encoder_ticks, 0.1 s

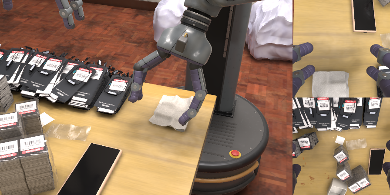R joints 109 51 -97 89 102 -98 -51, 694 -300 261, 0 0 -100, 0 100 0, 151, tips 22 -87 176, 22 87 176, -22 87 176, -22 -87 176. L joints 85 35 -90 93 -112 61 -28, 697 -22 85, 47 -23 -85, -7 -97 22, 97, tips 22 59 176, 22 -58 176, -22 -59 176, -22 58 176. Torso joints 523. Camera 1292 136 547, -77 -25 -58, -31 95 0
3288,2624,947,3066,3207,932,1467,151,22,-87,176,22,87,176,-22,87,176,-22,-87,176,3017,2451,1019,3105,769,2740,1731,97,22,59,176,22,-58,176,-22,-59,176,-22,58,176,523

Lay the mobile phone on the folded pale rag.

3289,2623,948,3065,3209,930,1467,151,22,-87,176,22,87,176,-22,87,176,-22,-87,176,3041,2365,977,3091,565,2736,1879,98,22,59,176,22,-58,176,-22,-59,176,-22,58,176,521
